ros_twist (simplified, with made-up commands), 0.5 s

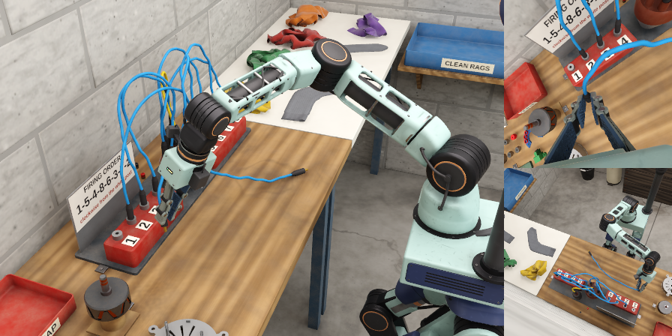R 598 283 157, 40 5 -92, -31 -93 -18, 13. Base. Camera 52 1094 924, 32 -76 -56, -93 -38 -2

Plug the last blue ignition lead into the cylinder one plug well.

twist: {linear: {x: 0.021, y: -0.004, z: -0.002}, angular: {x: -0.05, y: -0.13, z: 0.27}}
gripper: {position: 0.000}
cmd_vel: {linear: {x: 0.000, y: 0.000}, angular: {z: 0.000}}
